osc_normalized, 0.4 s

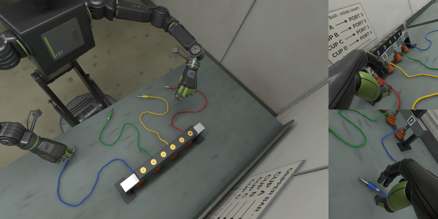R 382 -310 57, -1 3 -100, 90 43 0, 25, tips 15 27 124, 24 67 125, 6 66 125, -10 40 66, -22 39 60. L 588 204 162, 3 -50 -86, -55 71 -43, 25, tips 15 -27 125, 23 -67 125, 6 -67 125, -10 -41 66, -22 -39 60. Base. Camera 782 -275 919, -22 44 -87, 76 64 12

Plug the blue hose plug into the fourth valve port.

[0.025, 0.015, -0.024, 0.000, 0.000, -0.014, 0.48, 0.000, 0.000, 0.000, 0.000, 0.000, 0.000, 0.000, 0.000, 0.000, 0.000, 0.000, 0.000, 0.000, 0.000, 0.000, -0.002, 0.000, 0.001, 0.000, 0.000, 0.000, 0.48, 0.000, 0.000, 0.000, 0.000, 0.000, 0.000, 0.000, 0.000, 0.000, 0.000, 0.000, 0.000, 0.000, 0.000, 0.000, 0.000, 0.000, 0.000]
